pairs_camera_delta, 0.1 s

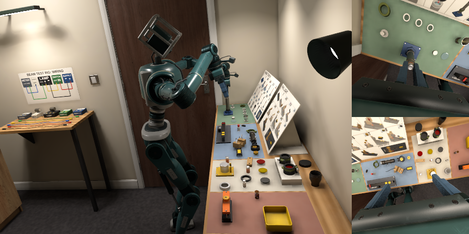R 242 -126 1321, 41 87 27, -13 35 -93, 110. L 379 -165 2007, 14 93 33, -5 34 -94, 15. Base. Camera 723, -14 -93 -34

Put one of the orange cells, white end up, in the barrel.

R: position x=+0 y=+0 z=+0 | L: position x=+0 y=-1 z=+0 grip=-6 | base forward=+0 left=+0 turn_left=+0.0
